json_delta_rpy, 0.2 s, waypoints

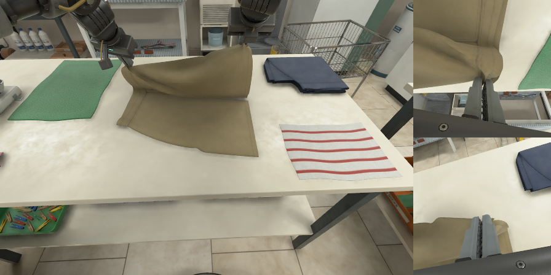R 728 -170 1110, 69 -7 -72, -10 -100 0, 4. L 781 201 1030, 54 -6 -84, 28 95 12, 4. Base. Head -5 48. Camera 129 -7 1351, 67 -6 -74, -9 -100 0

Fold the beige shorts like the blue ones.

{"right": {"position": {"x": -34.7, "y": 3.1, "z": -4.3}, "rotation": {"roll": 0.0, "pitch": -0.5, "yaw": 0.0}, "grip": 0.05}, "left": {"position": {"x": -20.8, "y": 2.8, "z": -2.4}, "rotation": {"roll": -0.6, "pitch": -0.9, "yaw": 1.0}, "grip": 0.05}, "base": {"forward": -0.1, "left": 0.0, "turn_left": 0.0}, "head": {"pan": -0.1, "tilt": 0.0}}
